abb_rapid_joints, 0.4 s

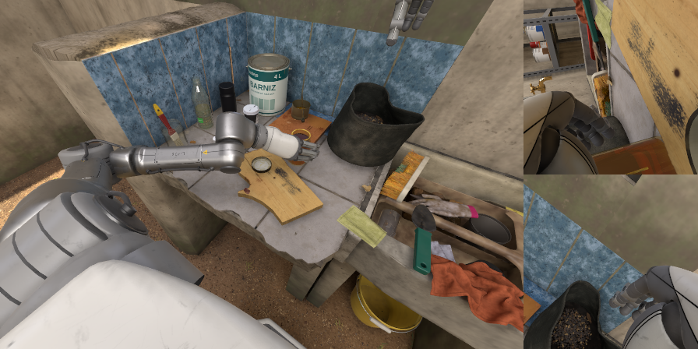R joints 117 26 -68 59 -101 91 -123, 659 108 384, 0 0 -100, 100 0 0, 104, tips 9 -10 133, 25 112 135, 7 113 135, -11 113 131. L joints 16 67 -31 135 39 -33 -42, 595 241 66, 86 -2 -51, 2 100 0, 89, tips 10 2 134, 25 -103 136, 7 -103 135, -11 -104 131. Torso joints 678. Camera 121 48 495, 55 38 -74, 57 -82 0
T_ROB_R: MoveAbsJ [116.9,26.5,-68.4,59.1,-100.6,90.8,-122.7], vmax, fine, tool0;
T_ROB_R: g_MoveTo 103.7;
T_ROB_R: Set_thumb [8.8,-9.9,133.1];
T_ROB_R: Set_index [24.9,112.2,134.9];
T_ROB_R: Set_middle [6.5,112.7,135.3];
T_ROB_R: Set_ring [-11.4,113.1,131.4];
T_ROB_L: MoveAbsJ [16.3,66.6,-30.8,134.5,38.7,-33.0,-41.9], vmax, fine, tool0;
T_ROB_L: g_MoveTo 88.7;
T_ROB_L: Set_thumb [10.1,1.7,133.6];
T_ROB_L: Set_index [25.2,-103.3,135.5];
T_ROB_L: Set_middle [6.7,-103.2,135.4];
T_ROB_L: Set_ring [-11.5,-103.7,131.4];
Set_torso [678.1];

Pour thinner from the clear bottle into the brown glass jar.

T_ROB_R: MoveAbsJ [117.0,26.5,-68.3,59.1,-100.6,90.8,-122.7], vmax, fine, tool0;
T_ROB_L: MoveAbsJ [11.2,70.8,-24.8,142.1,37.2,-35.6,-36.8], vmax, fine, tool0;
T_ROB_L: g_MoveTo 94.9;
T_ROB_L: Set_thumb [9.4,4.8,133.5];
T_ROB_L: Set_index [25.1,-106.7,135.5];
T_ROB_L: Set_middle [6.7,-106.5,135.3];
T_ROB_L: Set_ring [-11.4,-107.4,131.3];
